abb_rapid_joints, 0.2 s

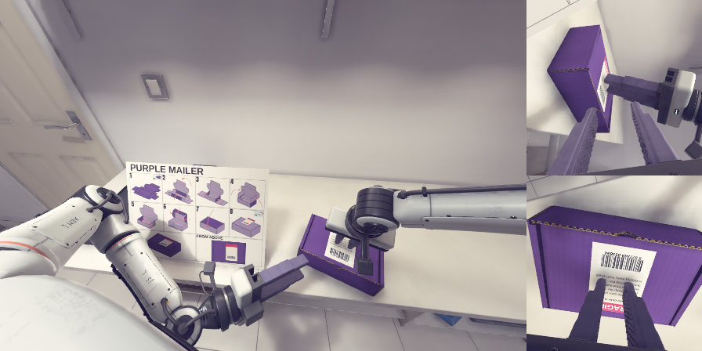R joints 110 11 -127 101 79 -54 95, 510 -47 86, 38 -1 -93, 1 100 0, 24. L joints 54 51 -124 133 -64 -65 23, 367 48 114, 80 -59 -13, 15 -2 99, 46. Torso joints 374. Base. Head 26 38. Camera 148 38 556, 71 35 -62, 44 -90 0
T_ROB_R: MoveAbsJ [109.7,11.3,-126.9,101.0,79.0,-54.3,94.7], vmax, fine, tool0;
T_ROB_R: g_MoveTo 24.0;
T_ROB_L: MoveAbsJ [54.5,50.7,-123.7,133.5,-63.8,-65.4,23.2], vmax, fine, tool0;
T_ROB_L: g_MoveTo 46.1;
Set_torso [374.3];
Set_base [0.0,0.0,0.0];
Set_head [26.0,38.1];

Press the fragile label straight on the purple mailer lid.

T_ROB_R: MoveAbsJ [109.2,11.2,-127.1,101.1,78.5,-54.1,95.1], vmax, fine, tool0;
T_ROB_L: MoveAbsJ [54.5,50.6,-123.7,133.3,-63.8,-65.3,23.4], vmax, fine, tool0;
Set_base [0.1,0.0,0.0];
